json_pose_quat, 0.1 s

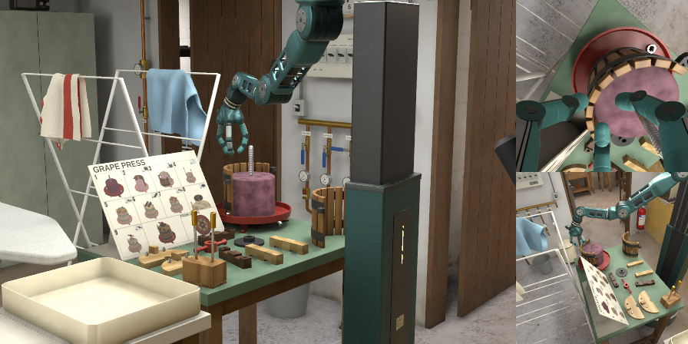R 596 -301 252, -6 -2 -100, -100 5 6, 35, tips 0 -26 152, 22 13 153, -22 13 152. Base. Camera -900 1703 621, 56 -81 -18, -82 -57 0
{"arm": {"position": [0.596, -0.301, 0.252], "rotation": [0.029, 0.690, -0.723, -0.012], "gripper": 0.035, "thumb": [0.000, -0.026, 0.152], "index": [0.022, 0.013, 0.153], "middle": [-0.022, 0.013, 0.152]}, "base": [0.000, 0.000, 0.000]}

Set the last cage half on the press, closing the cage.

{"arm": {"position": [0.596, -0.301, 0.263], "rotation": [0.029, 0.690, -0.723, -0.013], "gripper": 0.034, "thumb": [0.000, -0.026, 0.153], "middle": [-0.022, 0.012, 0.152]}}
